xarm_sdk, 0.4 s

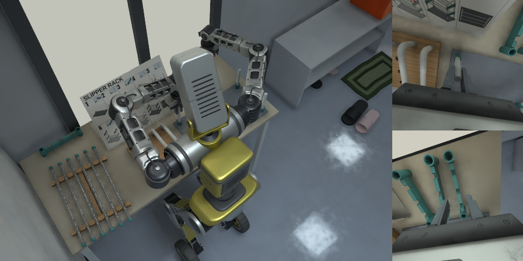R 513 -408 110, 0 0 -100, -6 -100 0, 41. L 360 -102 129, 1 0 -100, -4 -100 0, 15. Base. Camera -480 482 1573, 41 -34 -85, -64 -77 0
right.set_servo_cartesian([513.2, -408.2, 110.1, -179.8, 0.0, -3.3])
right.set_gripper_position(315)
left.set_servo_cartesian([360.4, -102.0, 129.0, 179.9, -0.3, -2.0])
left.set_gripper_position(114)
base.move(0.0, 0.0, 0.0)

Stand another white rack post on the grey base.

right.set_servo_cartesian([513.4, -408.1, 110.2, -179.7, 0.1, -3.3])
left.set_servo_cartesian([361.2, -102.3, 129.0, 179.9, -0.4, -2.0])
left.set_gripper_position(292)
base.move(0.0, 0.1, 0.0)
